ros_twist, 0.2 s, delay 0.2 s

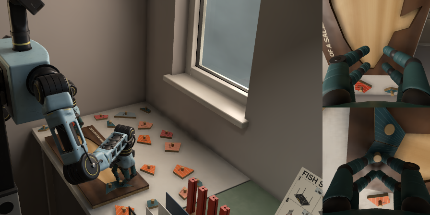R 348 -207 862, 0 0 -100, -27 96 0, 7, tips 19 -9 131, 19 14 131, -19 6 130, -19 -6 130. L 288 219 904, 0 0 -100, -100 0 0, 23, tips 19 20 131, 19 -20 131, -19 -20 131, -19 19 131. Base. Camera -289 -1410 1872, 50 74 -44, 84 -54 3

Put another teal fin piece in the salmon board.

right_twist: {linear: {x: 0.000, y: 0.000, z: 0.000}, angular: {x: 0.00, y: 0.00, z: 0.00}}
right_gripper: {position: 0.022}
right_thumb: {thumb_x: 0.000, thumb_y: -0.039, thumb_z: 0.001}
right_index: {index_x: 0.000, index_y: 0.037, index_z: 0.001}
right_middle: {middle_x: 0.000, middle_y: 0.049, middle_z: 0.002}
right_ring: {ring_x: 0.000, ring_y: -0.044, ring_z: 0.002}
left_twist: {linear: {x: 0.000, y: 0.000, z: 0.000}, angular: {x: 0.00, y: 0.00, z: 0.00}}
left_gripper: {position: 0.023}
left_thumb: {thumb_x: 0.000, thumb_y: 0.000, thumb_z: 0.000}
left_index: {index_x: 0.000, index_y: 0.000, index_z: 0.000}
left_middle: {middle_x: 0.000, middle_y: 0.000, middle_z: 0.000}
left_ring: {ring_x: 0.000, ring_y: 0.000, ring_z: 0.000}
cmd_vel: {linear: {x: 0.000, y: 0.000}, angular: {z: 0.00}}
